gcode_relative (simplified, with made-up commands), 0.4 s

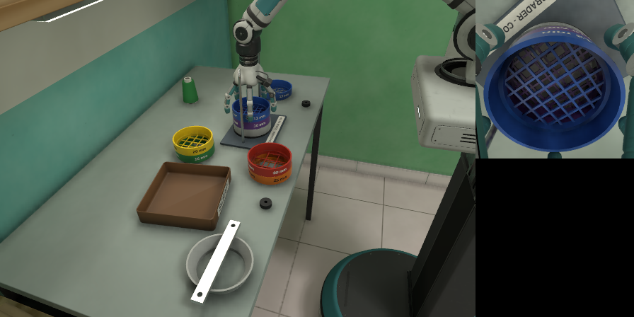R 634 -105 104, 0 0 -100, 100 -2 0, 145, tips 0 -80 147, 76 -25 147, 47 65 147, -48 65 148, -77 -25 147. Camera 317 869 671, 29 -74 -61, -95 -32 -6

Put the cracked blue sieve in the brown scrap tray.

G91 G1 X0.2 Y0.3 Z-4.2 A0.0 B0.0 C0.0 S146.3
M100 (thumb) 0.0 -1.4 -0.1
M100 (index) 2.5 0.1 -0.6
M100 (middle) 0.3 0.5 -0.4
M100 (ring) 0.1 0.8 -0.4
M100 (little) 0.5 -0.1 -0.1
